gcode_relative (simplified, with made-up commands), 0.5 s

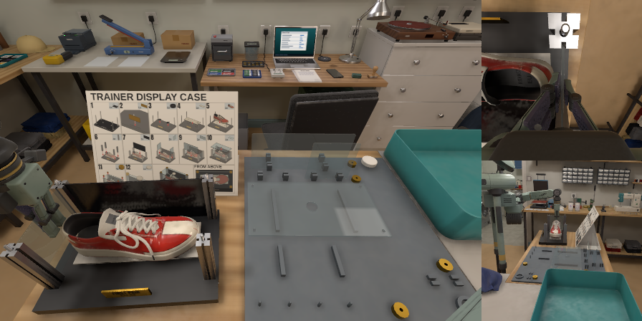R 650 178 126, 1 1 -100, 43 90 1, 6. Base. Head -29 41. Camera 230 -40 534, 66 -36 -66, -48 -88 0

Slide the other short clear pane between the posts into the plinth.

G91 G1 X-0.2 Y0.1 Z25.8 A0.0 B0.0 C0.0 S13.0
